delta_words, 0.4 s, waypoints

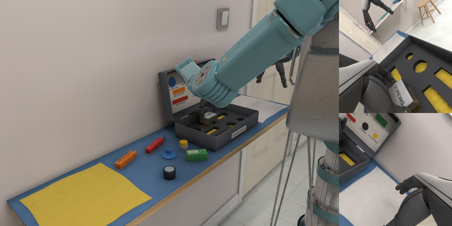R 423 350 1157, 0 100 0, -72 0 70, 96, tips 15 -12 123, 21 106 124, 4 106 125. L 139 429 1014, 0 100 0, -69 0 -72, 36, tips 15 -12 125, 15 -81 126, 6 -45 63. Base. Camera 488, -1 38 92, 100 3 0

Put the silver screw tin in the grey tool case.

Rt500500500i500500500 L left 3 down 6 away 3 close 15t501484498i502516498m500500500 B500500500
